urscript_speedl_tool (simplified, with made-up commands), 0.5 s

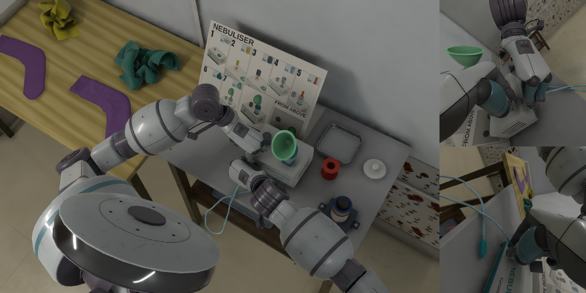R -23 1385 672, 29 73 62, -87 -7 49, 0, tips 24 45 153, 24 73 155, 9 56 79. L -15 1336 697, 21 97 12, -81 11 58, 0, tips 17 -51 151, 27 -64 155, 9 -57 76. Base. Camera 2220, -8 88 47, 100 9 0

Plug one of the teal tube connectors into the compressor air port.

right: speedl(in_tool([-0.009, -0.001, 0.007, 0.00, 0.00, 0.00]), a=5)
right: rq_move(255)
right: set_thumb([0.000, 0.000, 0.000])
right: set_index([0.000, 0.000, 0.000])
right: set_middle([0.000, 0.000, 0.000])
left: speedl(in_tool([0.001, 0.000, -0.001, 0.00, 0.00, 0.00]), a=5)
left: rq_move(255)
left: set_thumb([0.000, 0.000, 0.000])
left: set_index([0.000, 0.000, 0.000])
left: set_middle([0.000, 0.003, 0.011])
set_base([0.000, 0.000, 0.000])
